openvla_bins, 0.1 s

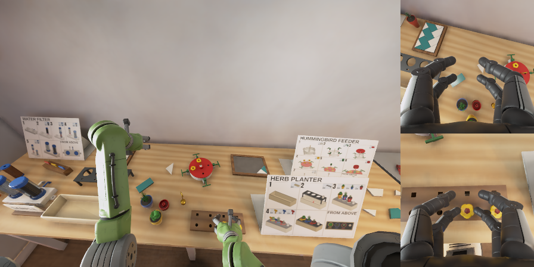R 115 405 617, 4 20 98, 100 4 -4, 38, tips 18 -27 147, 18 27 146, -18 19 149, -18 -21 149. L -284 54 620, -11 18 98, 98 -12 14, 39, tips 18 27 147, 18 -28 147, -18 -28 147, -18 27 146. Base. Camera 770, 0 -76 -64

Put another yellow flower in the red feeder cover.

127 117 126 128 128 128 78 128 128 128 128 128 128 128 128 128 128 128 128 128 128 128 128 128 128 80 128 128 128 128 128 128 128 128 128 128 128 128 128 128 128
